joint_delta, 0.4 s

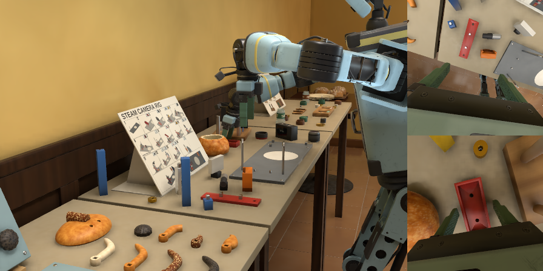R joints 87 36 -93 58 79 -60 32, 634 -340 876, 26 -1 -97, -11 -99 -2, 78. L joints 119 60 -99 112 100 -92 51, 420 305 1103, 0 0 -100, 0 -100 0, 110. Torso joints 499. Base. Camera 170 1707 1376, 26 -94 -22, -96 -26 -2

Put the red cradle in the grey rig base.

R492495501493497508499500
